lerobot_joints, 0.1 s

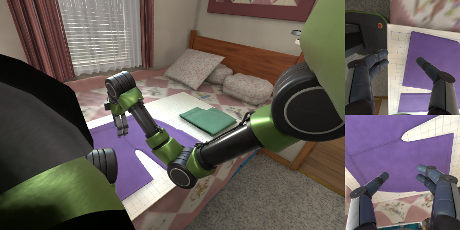R joints -15 27 107 -17 -97 -160, 609 -109 171, 0 0 -100, -98 21 0, 59, tips 0 -39 145, 12 38 146, -12 38 147. L joints -29 -6 142 -18 -99 -160, 384 93 122, 0 -1 -100, 100 0 0, 60, tips 0 39 145, 12 -38 147, -12 -38 147. Torso joints 472. Base. Camera 70 154 614, 57 -63 -53, -69 -71 9
{"right_j1.pos": -15.4, "right_j2.pos": 26.6, "right_j3.pos": 107.5, "right_j4.pos": -17.2, "right_j5.pos": -97.0, "right_j6.pos": -160.4, "right_grip.pos": 47, "right_thumb_x.pos": 0.0, "right_thumb_y.pos": -38.6, "right_thumb_z.pos": 145.3, "right_index_x.pos": 11.5, "right_index_y.pos": 37.7, "right_index_z.pos": 146.3, "right_middle_x.pos": -11.5, "right_middle_y.pos": 37.7, "right_middle_z.pos": 146.6, "left_j1.pos": -28.8, "left_j2.pos": -6.1, "left_j3.pos": 142.0, "left_j4.pos": -18.1, "left_j5.pos": -98.7, "left_j6.pos": -159.9, "left_grip.pos": 48, "left_thumb_x.pos": 0.0, "left_thumb_y.pos": 38.9, "left_thumb_z.pos": 145.4, "left_index_x.pos": 11.5, "left_index_y.pos": -38.1, "left_index_z.pos": 146.8, "left_middle_x.pos": -11.5, "left_middle_y.pos": -38.1, "left_middle_z.pos": 146.8, "t1.pos": 472.0, "forward.pos": 0.0, "left.pos": 0.0, "turn_left.pos": 0.0}

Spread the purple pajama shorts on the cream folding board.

{"right_j1.pos": -15.4, "right_j2.pos": 26.6, "right_j3.pos": 107.5, "right_j4.pos": -17.2, "right_j5.pos": -97.0, "right_j6.pos": -160.4, "right_grip.pos": 47, "right_thumb_x.pos": 0.0, "right_thumb_y.pos": -38.3, "right_thumb_z.pos": 145.3, "right_index_x.pos": 11.5, "right_index_y.pos": 37.3, "right_index_z.pos": 146.3, "right_middle_x.pos": -11.5, "right_middle_y.pos": 37.3, "right_middle_z.pos": 146.6, "left_j1.pos": -28.8, "left_j2.pos": -6.1, "left_j3.pos": 142.0, "left_j4.pos": -18.1, "left_j5.pos": -98.7, "left_j6.pos": -159.9, "left_grip.pos": 47, "left_thumb_x.pos": 0.0, "left_thumb_y.pos": 39.2, "left_thumb_z.pos": 145.5, "left_index_x.pos": 11.5, "left_index_y.pos": -38.0, "left_index_z.pos": 146.8, "left_middle_x.pos": -11.5, "left_middle_y.pos": -38.0, "left_middle_z.pos": 146.8, "t1.pos": 472.0, "forward.pos": 4.2, "left.pos": 5.1, "turn_left.pos": 0.0}
